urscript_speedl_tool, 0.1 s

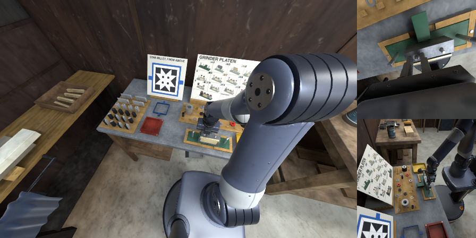R 154 617 337, 0 100 0, 97 0 -23, 21. Base. Camera 703, 0 81 59, 100 0 0

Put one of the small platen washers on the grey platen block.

speedl(in_tool([0.000, 0.000, 0.000, 0.00, 0.00, 0.00]), a=5)
rq_move(182)
set_base([0.000, 0.000, 0.00])
